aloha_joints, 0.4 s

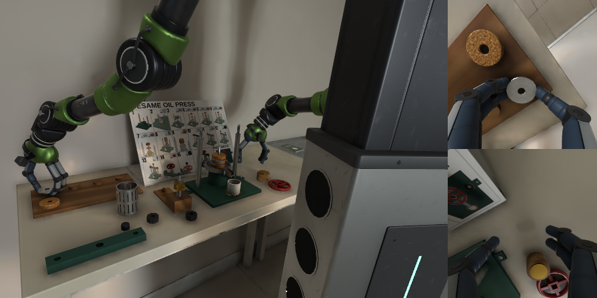R joints -19 18 59 42 -65 86, 558 9 877, 14 1 -99, 10 -100 0, 76, tips 0 -47 146, 12 46 147, -12 46 147. L joints 56 22 48 -20 -33 -150, 375 690 846, 0 0 -100, 29 96 0, 40, tips 0 29 145, 12 -29 146, -12 -29 146. Torso joints 816. Base. Camera -403 313 1242, 93 -18 -31, -17 -98 8
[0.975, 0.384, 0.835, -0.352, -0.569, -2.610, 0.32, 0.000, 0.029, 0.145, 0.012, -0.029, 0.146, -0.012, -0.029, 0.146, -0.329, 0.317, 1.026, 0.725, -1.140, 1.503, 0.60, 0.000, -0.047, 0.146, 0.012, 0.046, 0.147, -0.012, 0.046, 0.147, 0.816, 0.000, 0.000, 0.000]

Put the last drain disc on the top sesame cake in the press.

[0.974, 0.366, 0.892, -0.335, -0.605, -2.630, 0.20, 0.000, 0.022, 0.144, 0.012, -0.022, 0.145, -0.012, -0.024, 0.146, -0.329, 0.317, 1.026, 0.725, -1.140, 1.503, 0.60, 0.000, -0.047, 0.146, 0.012, 0.047, 0.147, -0.012, 0.047, 0.147, 0.816, 0.000, 0.000, 0.000]
